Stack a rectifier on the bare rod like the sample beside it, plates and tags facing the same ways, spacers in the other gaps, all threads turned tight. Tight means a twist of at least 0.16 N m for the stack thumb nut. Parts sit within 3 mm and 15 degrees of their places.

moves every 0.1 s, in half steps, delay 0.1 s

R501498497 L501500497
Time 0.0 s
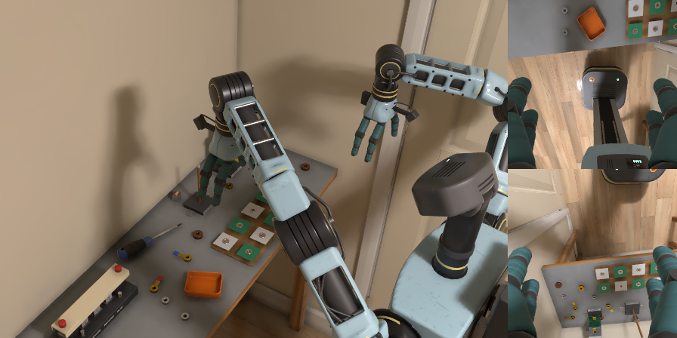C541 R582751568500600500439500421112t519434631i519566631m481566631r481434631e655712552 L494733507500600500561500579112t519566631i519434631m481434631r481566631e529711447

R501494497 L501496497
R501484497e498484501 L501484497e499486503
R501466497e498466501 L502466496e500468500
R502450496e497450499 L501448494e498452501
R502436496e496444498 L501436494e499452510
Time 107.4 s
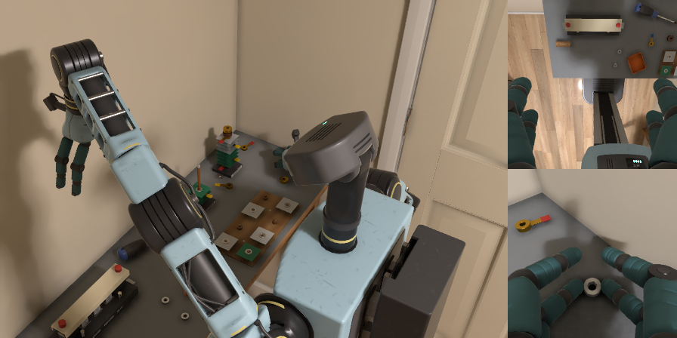C541 R535827647474550583595500530016t519484631i519516631m481517630r481483630e597783544 L431705482500600500551500586112t519566631i519434631m481434631r481566631e472683427

Rt500504500i500496500
Rt500505500i500495500
Rt500505500i500495500
Rt500504500i500495500
Rt500505500i500495500
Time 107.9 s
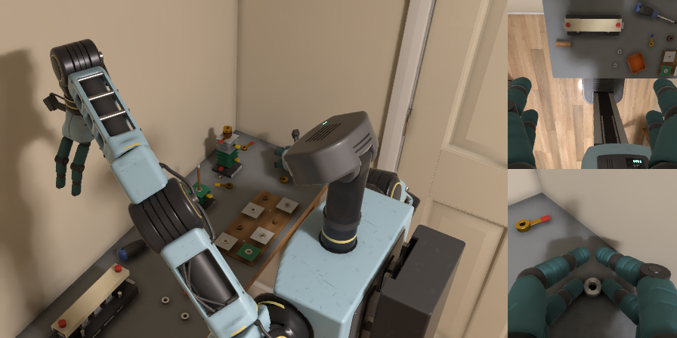C541 R535827647474550583595500530002t519491631i519509631m481517630r481483630e597783544 L431705483500600500551500586112t519566631i519434631m481434631r481566631e472683427

Rt500501499i500497499m500498500r500502500
Rt500504498i500494497m500494499r500506499
Rt500503498i500495497m500495499r500505499
Rt500503499
hold
hold
hold
hold
hold
hold
hold
hold
hold
Rt500502499
hold
hold
hold
hold
hold
hold
Ri500497498
hold
hold
Ri500496499
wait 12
Rt500501499
hold
hold
hold
hold
hold
hold
hold
R502488499
R501474497
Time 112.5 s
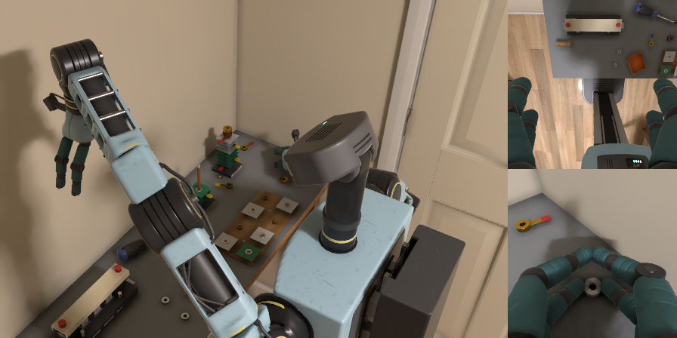C541 R534827647474550583595500530000t519493630i519506631m481516630r481484630e597783544 L431705483500600500551500586112t519566631i519434631m481434631r481566631e472683427

R493450490500498500500e518480509
R481436479500496500500e524474511
R453428452500488500500e524476508
R427432426501480502500e519484504
R406434406501476502500e511490502
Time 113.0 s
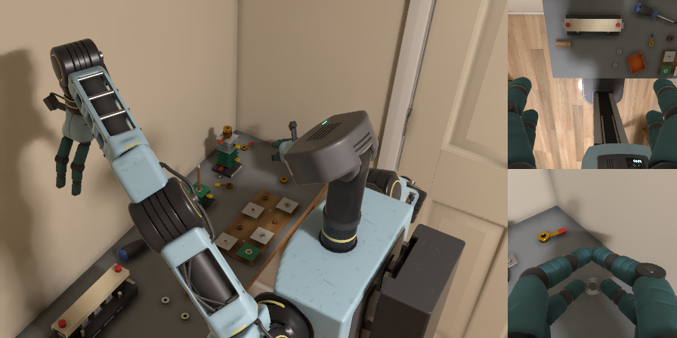C541 R530816643471550582594500534000t519493630i519506631m481516630r481484630e601780545 L431705483500600500551500586112t519566631i519434631m481434631r481566631e472683427

R399438399500474500500t500502499e502492506
R395438397500472500500e493494512
R394440395500470500500e485494517
R394438395500470500500e476494521
R394438395500472500500e466496525
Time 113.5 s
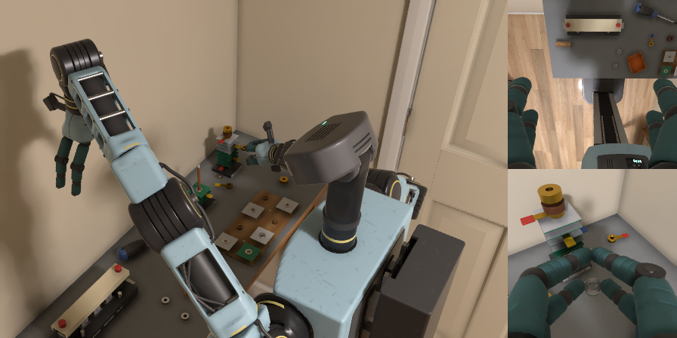C541 R507803621456550575586500551000t519493630i519506631m481516630r481484630e601778546 L431705483500600500551500586112t519566631i519434631m481434631r481566631e472683427

R395438397500472500500e457498526
R395440397500472500500e448502527
R398442402500472500500e442506524
R408446410498474501500e440508521
R427454426499478503500e445508515
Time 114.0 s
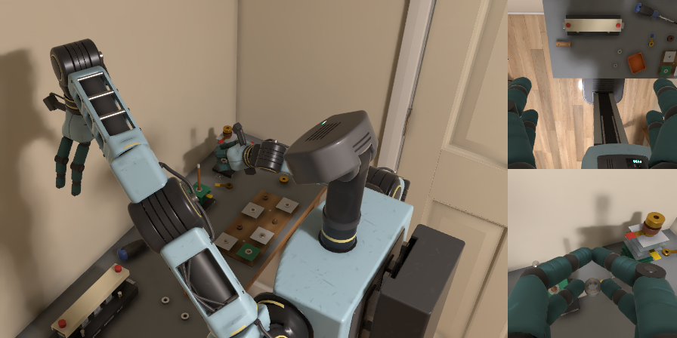C541 R485790600442550565574499567000t519493630i519506631m481516630r481484630e592778552 L431705483500600500551500586112t519566631i519434631m481434631r481566631e472683427

R446466445499484503500
R468480466501490502500
hold
hold
hold
